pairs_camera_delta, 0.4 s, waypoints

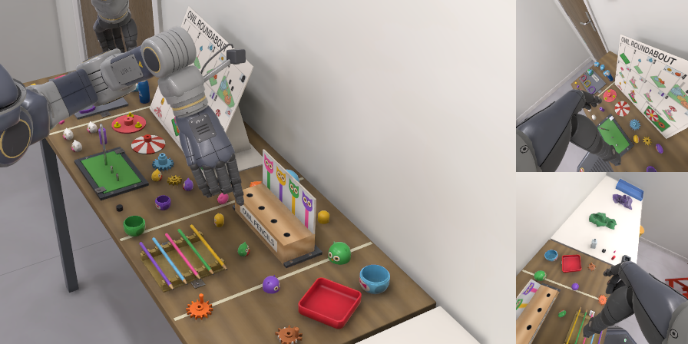R -56 6 1449, 13 60 79, 40 70 -60, 80, tips 15 -12 123, 17 106 124, 4 61 109, -12 62 113, -26 77 109. L -261 -231 1755, 18 85 50, 31 43 -85, 96, tips 15 12 123, 21 -106 124, 4 -106 125, -13 -107 122, -28 -104 102. Camera 1093, -1 -82 -57

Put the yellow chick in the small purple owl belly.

R: position x=+0 y=+0 z=+0 rotation rx=+0.0 ry=+0.0 rz=-0.1 grip=-9 thumb thumb_x=+0 thumb_y=+0 thumb_z=+0 index index_x=-2 index_y=+0 index_z=+0 middle middle_x=+2 middle_y=-18 middle_z=-34 ring ring_x=+2 ring_y=-23 ring_z=-43 little little_x=+4 little_y=-38 little_z=-46 | L: position x=+0 y=+0 z=+0 rotation rx=+0.0 ry=+0.0 rz=-0.1
